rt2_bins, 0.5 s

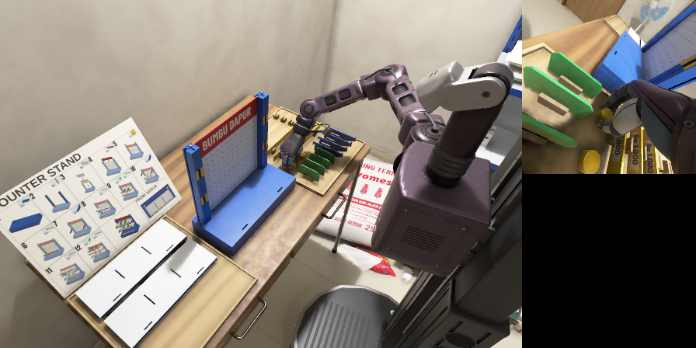R 430 -298 22, 0 -1 -100, 29 96 -1, 16, tips 13 24 104, 20 53 105, 5 53 105, -8 34 54, -18 33 49. Base. Camera 172 545 873, 29 -64 -72, -91 -41 0

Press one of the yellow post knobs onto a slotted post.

0 128 128 128 128 128 128 254 128 128 128 128 126 128 129 127 128 128 128 126 128 129 126 128 128 128
